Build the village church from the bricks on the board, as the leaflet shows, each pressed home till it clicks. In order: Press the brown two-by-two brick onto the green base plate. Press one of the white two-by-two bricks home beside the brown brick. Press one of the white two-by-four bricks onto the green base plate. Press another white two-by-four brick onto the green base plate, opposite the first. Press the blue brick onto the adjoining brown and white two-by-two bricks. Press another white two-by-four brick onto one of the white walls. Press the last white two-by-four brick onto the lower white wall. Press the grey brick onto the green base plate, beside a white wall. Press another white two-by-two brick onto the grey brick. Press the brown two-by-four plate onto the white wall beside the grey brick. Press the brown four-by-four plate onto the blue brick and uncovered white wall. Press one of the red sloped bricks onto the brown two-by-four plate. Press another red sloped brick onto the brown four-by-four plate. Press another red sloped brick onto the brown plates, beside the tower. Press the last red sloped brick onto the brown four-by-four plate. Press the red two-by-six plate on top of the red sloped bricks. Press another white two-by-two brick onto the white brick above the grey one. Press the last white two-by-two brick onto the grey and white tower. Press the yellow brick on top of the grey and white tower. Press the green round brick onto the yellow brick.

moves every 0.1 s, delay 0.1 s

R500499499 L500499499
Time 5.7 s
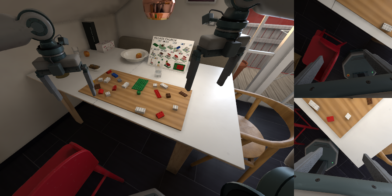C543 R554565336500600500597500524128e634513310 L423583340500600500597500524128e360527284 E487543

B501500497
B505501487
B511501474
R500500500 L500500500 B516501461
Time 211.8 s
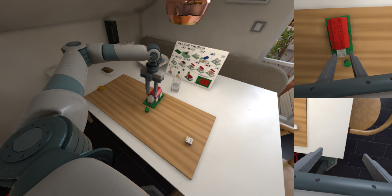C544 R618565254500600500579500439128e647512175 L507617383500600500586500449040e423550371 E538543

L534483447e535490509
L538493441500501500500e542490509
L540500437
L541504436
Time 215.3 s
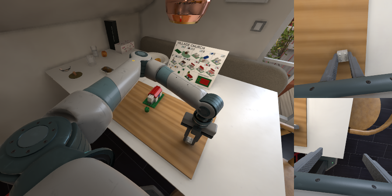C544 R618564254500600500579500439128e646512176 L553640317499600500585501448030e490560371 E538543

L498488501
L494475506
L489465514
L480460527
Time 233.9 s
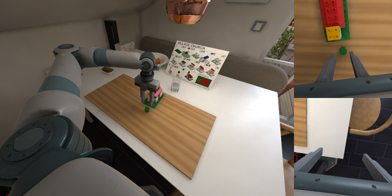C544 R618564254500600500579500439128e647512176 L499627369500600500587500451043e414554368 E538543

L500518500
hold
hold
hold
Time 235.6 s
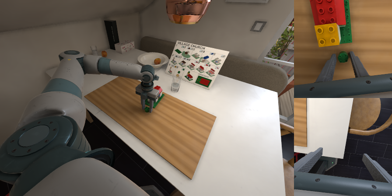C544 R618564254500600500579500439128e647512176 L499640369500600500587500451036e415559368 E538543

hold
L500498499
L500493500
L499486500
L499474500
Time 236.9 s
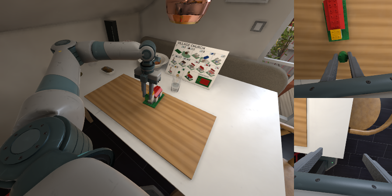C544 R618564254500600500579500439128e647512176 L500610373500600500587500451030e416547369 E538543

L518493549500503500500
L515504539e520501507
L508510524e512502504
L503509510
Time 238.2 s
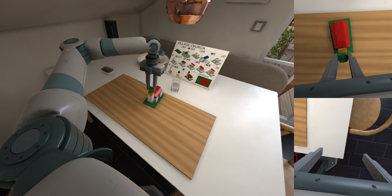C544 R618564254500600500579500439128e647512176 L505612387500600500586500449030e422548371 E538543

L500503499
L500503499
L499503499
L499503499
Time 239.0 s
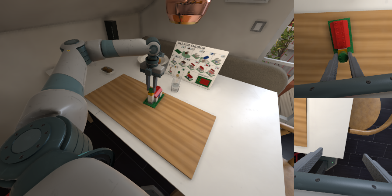C544 R618564254500600500579500439128e647512176 L505614387500600500586500449030e422549371 E538543

hold
L499505500
L499501499
hold
L499500499
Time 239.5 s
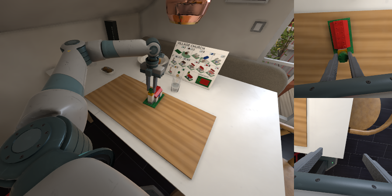C544 R618564254500600500579500439128e647512176 L505614387500600500586500449030e422549371 E538543

hold
hold
L499500499500500500510
hold
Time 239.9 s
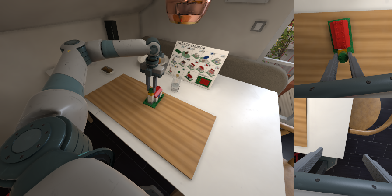C544 R618564254500600500579500439128e647512176 L505614387500600500586500449030e422549371 E538543

hold
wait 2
L500495500
L500489500
L500479499
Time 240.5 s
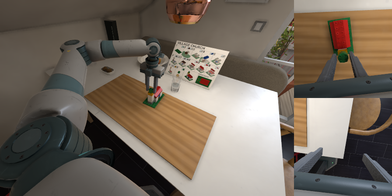C544 R618564254500600500579500439128e647512176 L505614387500600500586500449040e422549371 E538543

L499469497
L495460490
L492454481e497481497
L487454470e492481495
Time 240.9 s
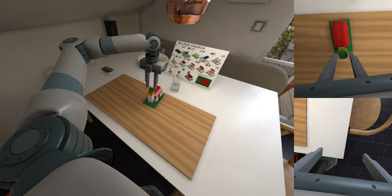C544 R618564254500600500579500439128e647512175 L505605386500600500586500449040e421545370 E538543

L484455462500500501514e488481494
L482459458e486482493
L482463459499501501540
L485471467499500500540
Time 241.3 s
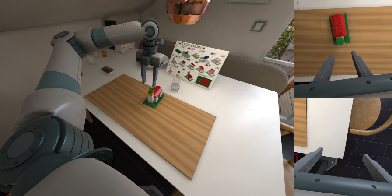C544 R618564254500600500579500439128e647512176 L500591374500600501586500449068e417539368 E538543

L489480476499500500517
L493488485
hold
hold
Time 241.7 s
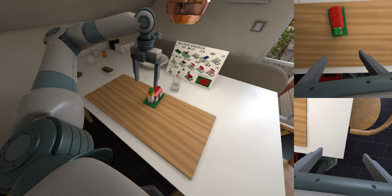C544 R618564254500600500579500439128e647512176 L497585367500600500586500449100e415537367 E538543

hold
hold
hold
hold
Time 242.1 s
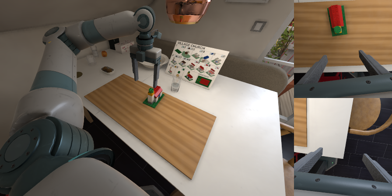C544 R618564254500600500579500439128e647512176 L497585367500600500586500449100e414537367 E538543

hold
hold
hold
hold
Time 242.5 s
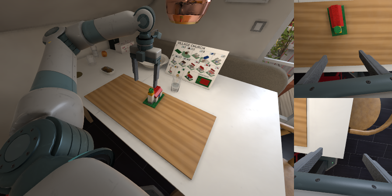C544 R618564254500600500579500439128e647512176 L497585367500600500586500449100e414537367 E538543

done
